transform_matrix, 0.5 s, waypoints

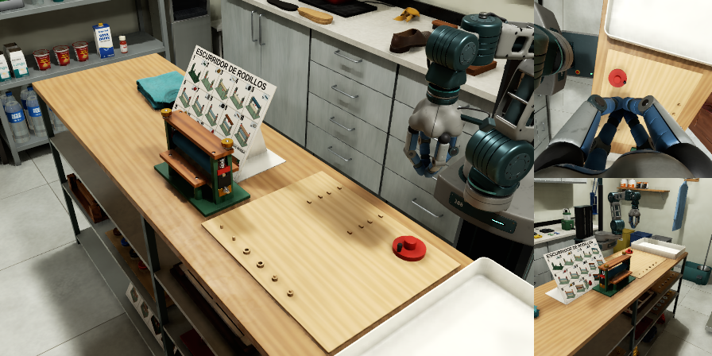R 420 -1 270, 0 0 -100, 79 -62 0, 3, tips 0 -11 159, 9 0 159, 0 11 159, -9 0 159. Base. Camera 1303 437 875, -57 -60 -56, -73 69 0
matrix: 0.619 0.785 -0.004 0.420 0.785 -0.619 0.002 -0.001 -0.001 -0.004 -1.000 0.270; gripper: 0.003; thumb: 0.000 -0.011 0.159; index: 0.009 0.000 0.159; middle: 0.000 0.011 0.159; ring: -0.009 0.000 0.159
base: 0.000 0.000 0.000

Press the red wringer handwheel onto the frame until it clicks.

matrix: 0.619 0.785 -0.004 0.420 0.785 -0.619 0.001 0.000 -0.001 -0.003 -1.000 0.270; gripper: 0.000; thumb: 0.000 0.002 0.152; index: -0.007 0.000 0.150; middle: 0.000 -0.003 0.151; ring: 0.006 0.000 0.150
base: 0.023 -0.002 -0.137
